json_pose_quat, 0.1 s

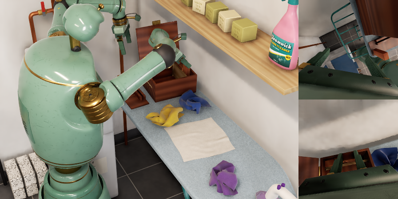R 625 81 1004, 67 -3 -74, -4 -100 1, 34. L 418 310 1031, 14 -10 -98, -57 -82 0, 110. Base. Camera -237 -1411 2016, 33 74 -58, 91 -42 -1
{"right": {"position": [0.625, 0.081, 1.004], "rotation": [0.012, 0.933, -0.017, 0.358], "gripper": 0.034}, "left": {"position": [0.418, 0.310, 1.031], "rotation": [0.029, 0.950, -0.299, 0.085], "gripper": 0.110}, "base": [0.000, 0.000, 0.000]}

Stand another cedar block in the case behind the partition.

{"right": {"position": [0.625, 0.082, 0.999], "gripper": 0.016}}
